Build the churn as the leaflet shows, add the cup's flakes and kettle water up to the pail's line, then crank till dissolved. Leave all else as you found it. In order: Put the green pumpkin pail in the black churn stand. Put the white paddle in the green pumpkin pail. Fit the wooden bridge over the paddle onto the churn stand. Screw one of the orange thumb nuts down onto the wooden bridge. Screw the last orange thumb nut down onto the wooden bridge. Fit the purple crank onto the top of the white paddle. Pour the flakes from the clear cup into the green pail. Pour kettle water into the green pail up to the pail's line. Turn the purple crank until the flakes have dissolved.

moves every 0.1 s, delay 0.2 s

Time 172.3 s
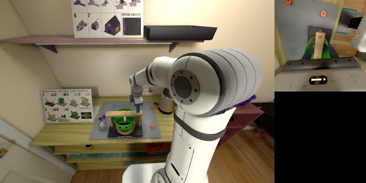C538 R507623357499600500536500407051e534520278

R533531499500469499500
R527543500500469500500
R522551499500468500500
R520554500500469500500
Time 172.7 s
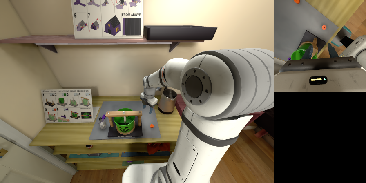C538 R523631357500600500572500431051e536520282

R518555499500471500500
R515552499500475500500
R510545500501483500500
R504536500501492500500
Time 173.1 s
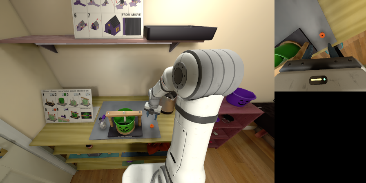C538 R531653356500600499594500466051e537525297

R501526499
R500516500
R500507500
R500502500
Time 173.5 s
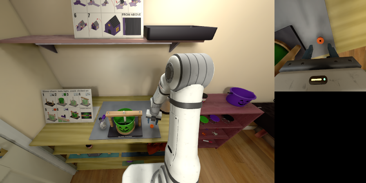C538 R533667356500600500597500477051e537529307

hold
hold
hold
R501506502
R501513503
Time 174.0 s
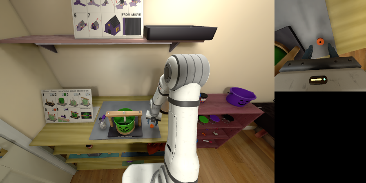C538 R533668356500600500597500477051e537529308

R501520503
R500521502
R500518500
R500512500
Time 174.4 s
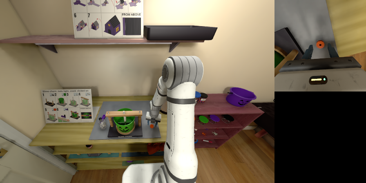C538 R534675357500600500597500477051e536533315

R500506500
hold
hold
R500500500500500500474
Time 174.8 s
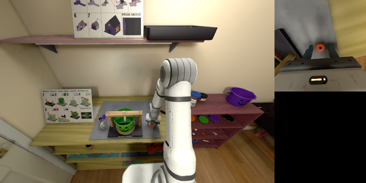C538 R534679357500600500597500477051e536535318

hold
hold
hold
hold
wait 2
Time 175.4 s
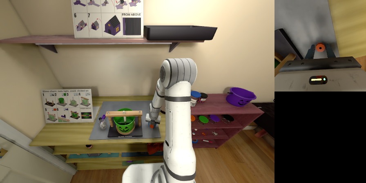C538 R534679357500600500597500477029e536535318

hold
R500491499
R500481499
R500464499500499500500
R499451500
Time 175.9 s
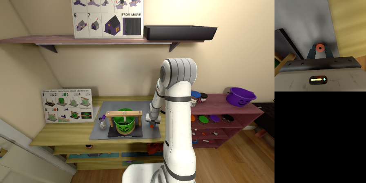C538 R534677357500600500597500477029e536533314

R495442500500497500500
R491440499500495500500
R487440498499492500500
R483442498499490500500
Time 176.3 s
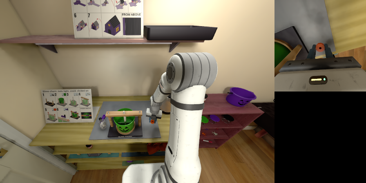C538 R532656357500600501598500480029e537524295

R476448498500490500500
R469455497500490500500
R462463497499490500500
R459472497499490500500
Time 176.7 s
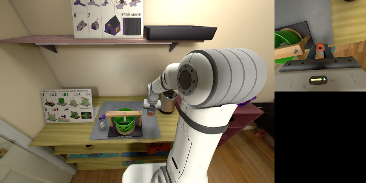C538 R524633356500600501600500493029e536520280

R465482497500493500500
R475490498500496500500
R488496499500498501500
R496499500
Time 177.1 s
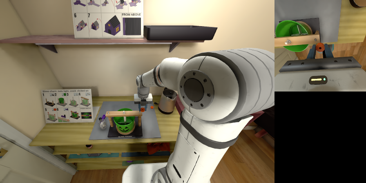C538 R509623355501600500600499505029e534519277

hold
hold
hold
hold
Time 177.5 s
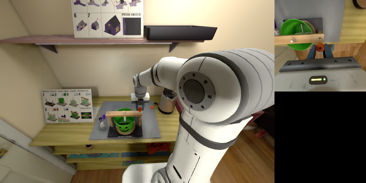C538 R507622355500600500600500506029e534519277

hold
R500504504
R500508508
R499511510
R499512509
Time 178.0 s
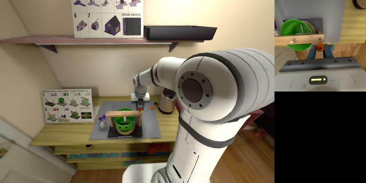C538 R507624356500600500600500506029e533520279

R500512505
R500512502
R500510500
R500508499
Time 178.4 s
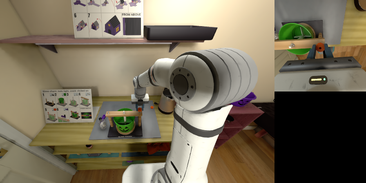C538 R507629359500600500600500506029e532521283

R500506499
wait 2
R500502499
R500500499
R500499499
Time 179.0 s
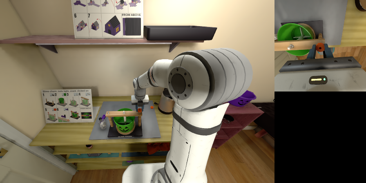C538 R507630359500600501600500506029e532521284

R500500498
R500503498
R500505499
R500505500
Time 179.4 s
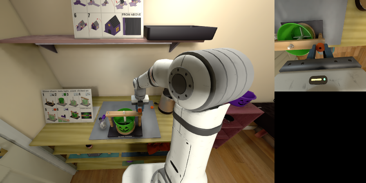C538 R507630358500600500600500506029e532521283

hold
hold
hold
R500501499
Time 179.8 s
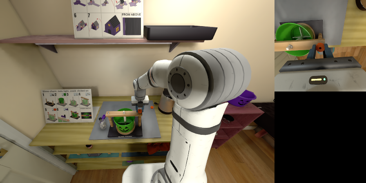C538 R507631358500600500600500506029e532521284

R500502500
R500503500
R499503500500503500500
R499502500500522500500
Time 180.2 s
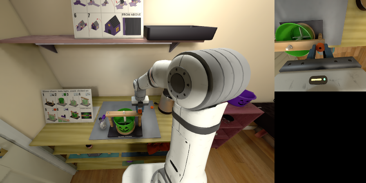C538 R507632358500600500600500506029e531521285

R499502500500544500500
R499502499500556500500
R499502499500558499500
R499502499500559499500
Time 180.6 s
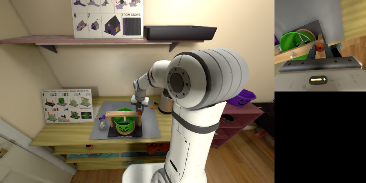C538 R507632358500600500591500458029e531521285

R499502499500559499500
R499502499500559499500
R499502499500559499500
R498502499500559499500
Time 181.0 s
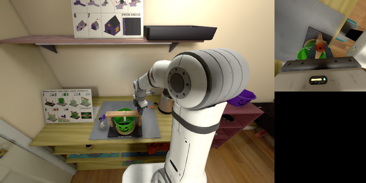C538 R507632358500600500530500405029e531521284

R498502499500559500500
R498502499500558500500
R498502499500558500500
R498502499500559500500
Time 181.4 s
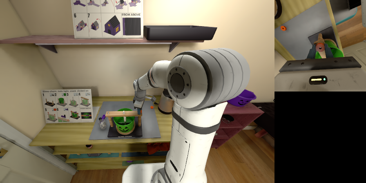C538 R507632358500600500451500413029e531521284

R498502500500559500500
R498502500500559499500
R498502500500559499500
R498502500500559499500
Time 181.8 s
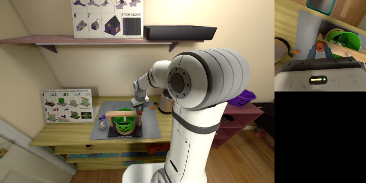C538 R507632358500600500403500477029e531521285

R498502500500558500500
R498502500500558499500
R498502500500559499500
R498502501500559499500
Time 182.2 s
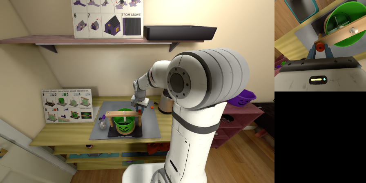C538 R507632358500600500417500555029e531521285

R498502501500559499500
R499502501501559499500
R499502501501559499500
R499502501500558500500
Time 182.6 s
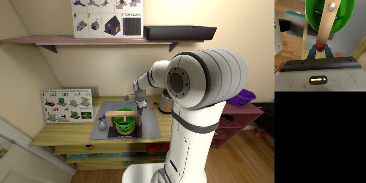C538 R507632358500600500484500599029e531521285

R499502501500558500500
R499502500501559500500
R499502500501555500500
R499502500500536500500
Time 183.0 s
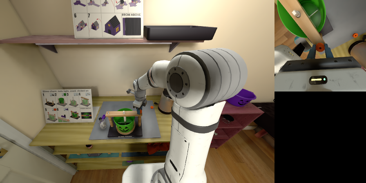C538 R507632358500600500562500579029e531521285

R499502500500515500500
hold
hold
R499502500500500499512
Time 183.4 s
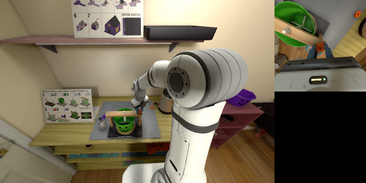C538 R507632358500600500583500556029e531521285

hold
hold
hold
R500499500500497500500
R500499500500478501500
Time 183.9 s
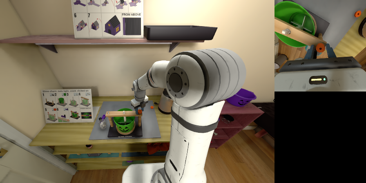C538 R507633358500600500583500556041e531521285

R500499500500456501500
R501499499500444500500
R500499499500442500500
R500500500500442500500
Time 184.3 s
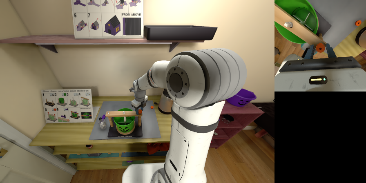C538 R507633358500600500555500584041e531521285

R500500500500443500500
R500499500499443500500
R500499500499442500500
R500499500499442500500
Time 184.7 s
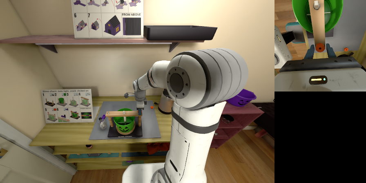C538 R507633358500600500476500597041e531521285

R500500499500442500500
R500500499500442501500
R500500500500442500500
R500500501499442500500
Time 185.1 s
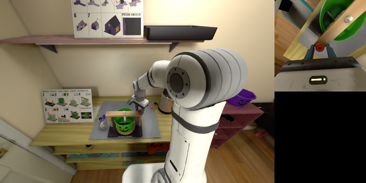C538 R507632358500600500413500549041e531521284

R500500500499442500500
R500500500500442500500
R501499500500442500500
R500499500500442500500
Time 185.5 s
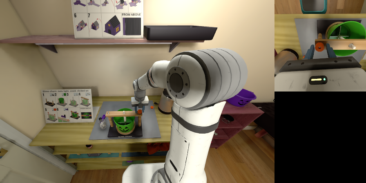C538 R507632358500600500405500469041e531521285

R500500500499443500500
R500500500499443500500
R500500500500442500500
R500500500500442501500
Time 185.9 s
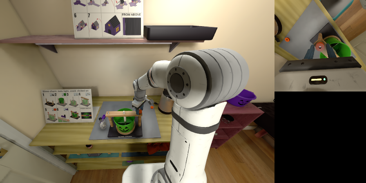C538 R507632358500600500467500406041e531521285

R500500499500442500500
R500500500500442500500
R500500500500442500500
R500500500499442500500
